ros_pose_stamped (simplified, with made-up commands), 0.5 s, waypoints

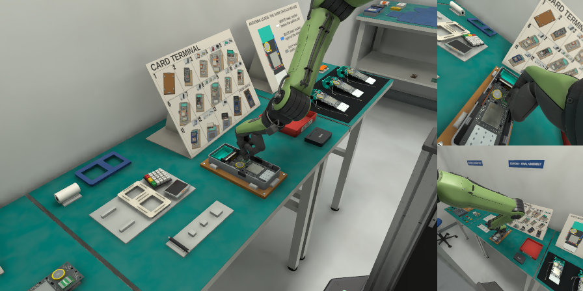R 151 -512 864, 2 -1 -100, 2 -100 1, 0, tips 21 44 80, 18 48 125, 6 44 74, -10 40 66. Base. Camera 804 -77 1443, -63 -52 -57, -64 77 0
pose: {position: {x: 0.1506, y: -0.5124, z: 0.8643}, orientation: {x: 1.000, y: 0.012, z: 0.010, w: 0.004}}
gripper: {position: 0.0000}
thumb: {thumb_x: 0.0209, thumb_y: 0.0443, thumb_z: 0.0801}
index: {index_x: 0.0175, index_y: 0.0477, index_z: 0.1245}
middle: {middle_x: 0.0061, middle_y: 0.0437, middle_z: 0.0742}
ring: {ring_x: -0.0100, ring_y: 0.0400, ring_z: 0.0663}
base: {forward: 0.0000, left: 0.0000, turn_left: 0.000}

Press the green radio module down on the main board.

pose: {position: {x: 0.1509, y: -0.5128, z: 0.8637}, orientation: {x: 1.000, y: 0.012, z: 0.010, w: 0.002}}
thumb: {thumb_x: 0.0206, thumb_y: 0.0442, thumb_z: 0.0801}
index: {index_x: 0.0166, index_y: 0.0484, index_z: 0.1244}
middle: {middle_x: 0.0061, middle_y: 0.0437, middle_z: 0.0741}
ring: {ring_x: -0.0099, ring_y: 0.0400, ring_z: 0.0662}
